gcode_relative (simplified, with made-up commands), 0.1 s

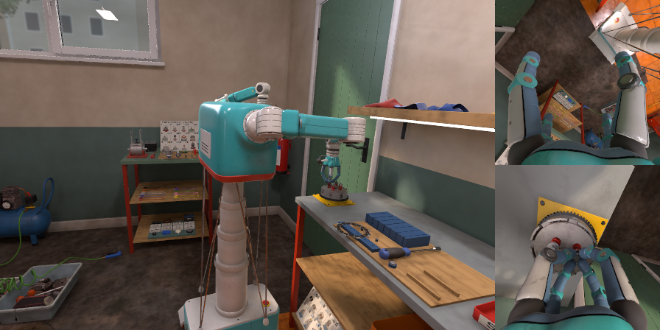R 486 -76 100, 0 0 -100, 58 81 0, 7, tips 0 -12 122, 13 0 122, 0 8 120, -13 0 123. L 299 363 330, 0 0 -100, 0 -100 0, 126, tips 0 73 123, 73 0 123, 0 -73 123, -73 0 123. Base. Camera -366 -1096 482, 36 90 -24, 93 -36 3

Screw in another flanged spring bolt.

T1 G91 G1 X0.0 Y0.0 Z0.0 A0.0 B0.0 C0.0 S11.4
T1 M100 (thumb) 0.0 -1.0 0.0
